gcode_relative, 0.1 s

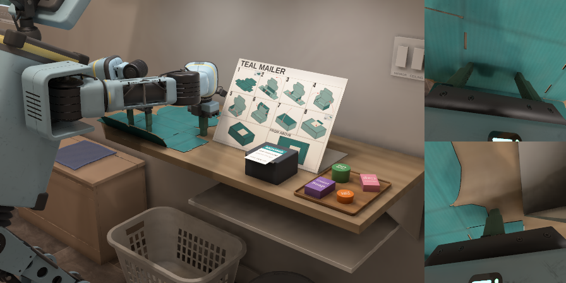R 632 -186 12, 0 0 -100, 1 -100 0, 0. L 523 35 15, 1 0 -100, -1 -100 0, 92. Base. Camera -672 -1470 738, 67 64 -38, 68 -73 -2

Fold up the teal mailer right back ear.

T1 G91 G1 X0.1 Y1.8 Z0.5
T2 G91 G1 X0.0 Y0.0 Z0.0 A0.0 B0.0 C0.0 S92.0
